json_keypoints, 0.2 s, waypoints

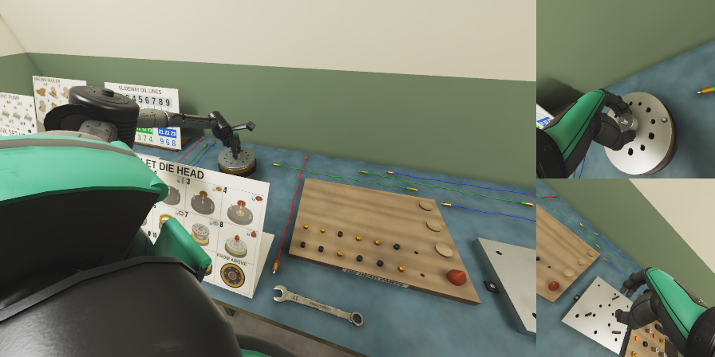R 601 -301 307, 1 0 -100, 87 50 1, 31, tips 15 23 124, 24 70 125, 6 70 125, -10 40 66, -21 39 60. L 490 653 76, 5 -1 -100, -71 -71 -2, 28, tips 14 -26 124, 24 -69 126, 5 -69 125, -10 -43 56, -22 -42 51. Base. Head 43 40. Camera 71 58 558, 54 52 -66, 69 -73 -2
{"right": {"points": [599.5, -301.1, 427.3, 578.6, -313.8, 307.0, 623.2, -288.4, 307.5], "thumb": [14.6, 23.3, 124.4], "index": [23.7, 69.5, 125.1], "middle": [5.9, 69.9, 124.9], "ring": [-9.9, 40.4, 65.7], "little": [-21.4, 38.6, 59.8]}, "left": {"points": [483.9, 654.3, 195.7, 472.5, 635.7, 75.3, 506.5, 669.6, 76.4], "thumb": [14.4, -25.6, 124.3], "index": [24.1, -68.5, 125.9], "middle": [4.9, -68.7, 125.0], "ring": [-10.0, -43.1, 56.1], "little": [-22.0, -41.9, 50.6]}, "base": [0.0, 0.0, 0.000], "head": [0.758, 0.705]}

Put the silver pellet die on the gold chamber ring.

{"right": {"points": [600.2, -301.2, 427.0, 579.2, -313.9, 306.8, 623.9, -288.4, 307.3], "thumb": [14.5, 23.4, 123.7], "ring": [-10.0, 40.4, 65.7], "little": [-21.1, 38.6, 59.9]}, "left": {"points": [483.8, 652.9, 193.4, 471.0, 633.6, 73.1, 506.1, 668.5, 74.0], "thumb": [14.4, -24.5, 124.3], "index": [24.1, -70.0, 125.8], "middle": [5.2, -68.9, 124.7], "ring": [-10.1, -42.9, 55.9], "little": [-21.7, -41.9, 50.5]}, "base": [0.1, -0.2, -0.001]}
